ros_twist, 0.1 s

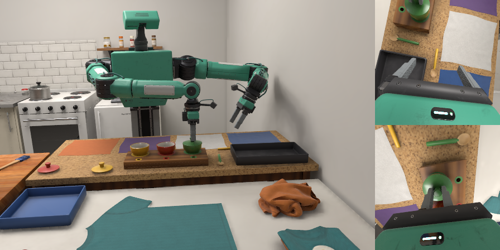R 570 197 98, 1 -1 -100, 100 -10 1, 22. L 492 407 130, -4 -50 -86, -100 10 -1, 110. Base. Camera 1919 -21 503, -96 14 -25, 15 99 -3

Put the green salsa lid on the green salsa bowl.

right_twist: {linear: {x: 0.000, y: 0.000, z: 0.000}, angular: {x: 0.00, y: 0.00, z: 0.00}}
right_gripper: {position: 0.050}
left_twist: {linear: {x: 0.000, y: 0.000, z: 0.000}, angular: {x: 0.00, y: 0.00, z: 0.00}}
left_gripper: {position: 0.110}
cmd_vel: {linear: {x: 0.000, y: 0.000}, angular: {z: 0.00}}
